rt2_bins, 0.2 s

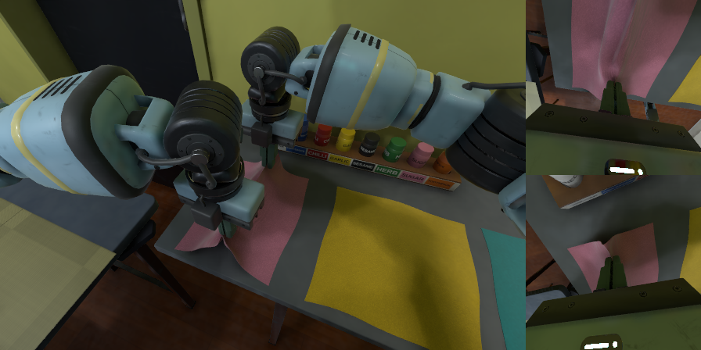R 570 -33 59, 0 0 -100, -46 -89 0, 2. L 416 45 59, 1 1 -100, -45 -89 -1, 2. Base. Head -3 49. Camera 220 -4 415, 66 -3 -75, -5 -100 0

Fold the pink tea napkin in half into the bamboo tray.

0 128 128 141 128 128 128 255 128 128 141 128 128 128 252 128 128 128 128 128
